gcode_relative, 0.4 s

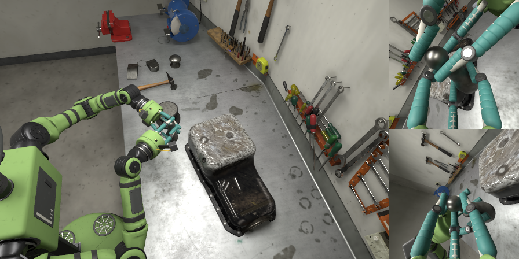R 555 169 289, 70 70 -17, 55 -67 -50, 31. L 567 166 237, 63 -74 -25, -78 -59 -20, 54. Camera 486 -376 1042, 16 55 -82, 97 -22 4

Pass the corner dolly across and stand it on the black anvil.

T1 G91 G1 X0.0 Y0.0 Z0.0 A0.0 B0.0 C0.0 S21.1
T2 G91 G1 X0.2 Y0.7 Z0.2 A0.2 B-0.1 C-0.1 S42.5
